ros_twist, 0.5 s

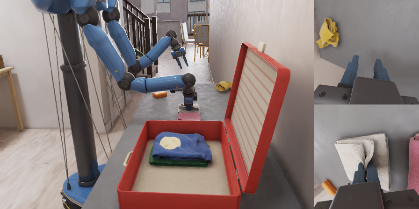R 565 -85 31, 0 54 -84, 0 -84 -54, 8. L 529 341 186, 37 -1 -93, -93 0 -37, 36. Base. Camera 583 -1605 574, -12 94 -32, 99 11 -4

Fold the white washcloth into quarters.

right_twist: {linear: {x: 0.000, y: -0.001, z: 0.009}, angular: {x: -0.14, y: 0.00, z: 0.00}}
right_gripper: {position: 0.040}
left_twist: {linear: {x: 0.000, y: 0.000, z: 0.000}, angular: {x: 0.00, y: 0.00, z: 0.00}}
left_gripper: {position: 0.036}
cmd_vel: {linear: {x: 0.000, y: 0.000}, angular: {z: 0.000}}
